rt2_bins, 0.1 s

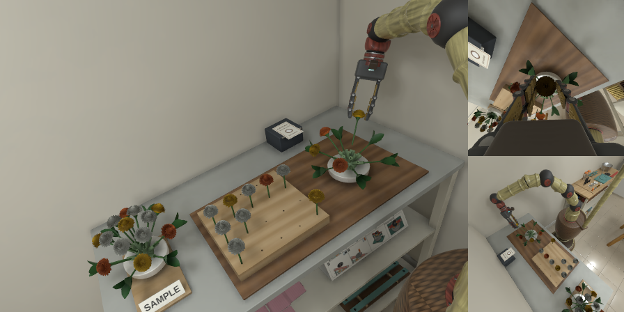R 681 -73 170, -24 38 -90, -53 -82 -20, 44. Base. Camera -161 455 761, 81 -5 -59, -21 -96 -20

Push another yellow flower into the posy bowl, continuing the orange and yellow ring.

0 127 129 126 128 128 128 189 128 128 128
